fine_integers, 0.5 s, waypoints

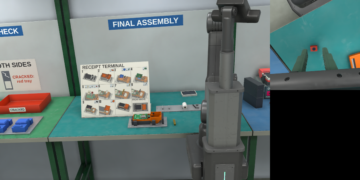R 277 -128 51, 0 1 -100, 36 93 1, 34. Base. Camera -1277 261 840, 93 8 -36, 6 -100 -7
27698,-12835,5090,-5702,-30872,-115,3355,0,0,0

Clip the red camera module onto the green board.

27793,-13450,3803,-5679,-30884,20,3355,3,0,0
